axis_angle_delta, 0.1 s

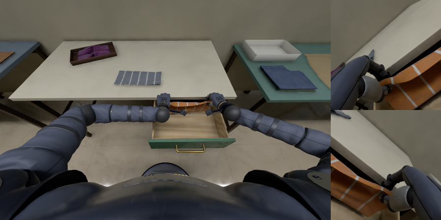R 545 -275 828, 37 4 -93, 92 11 37, 0, tips 17 40 123, 25 55 125, 9 54 125, -10 43 56, -22 42 51. L 541 -9 830, 38 -2 -93, -92 5 -38, 0, tips 15 -40 123, 24 -54 125, 5 -54 124, -10 -43 56, -22 -42 51. Base. Head 0 57. Camera 120 0 1403, 54 0 -84, 0 -100 0

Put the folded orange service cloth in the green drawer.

right position: -0.7 0.0 -0.8; rotation: 0.02 1.00 0.00 0.5; thumb: 0.2 2.6 -1.3; index: -0.4 -1.3 -0.6; middle: -0.4 -1.4 -0.7; ring: 0.0 0.0 0.0; little: 0.1 -0.1 0.1
left position: -0.6 0.0 -0.8; rotation: 0.01 1.00 0.00 0.5; thumb: 0.3 -2.6 -1.3; index: -0.4 1.4 -0.6; middle: 0.0 1.1 -0.6; ring: 0.0 0.0 0.0; little: 0.1 0.0 0.0
base: 0.0 0.0 0.0
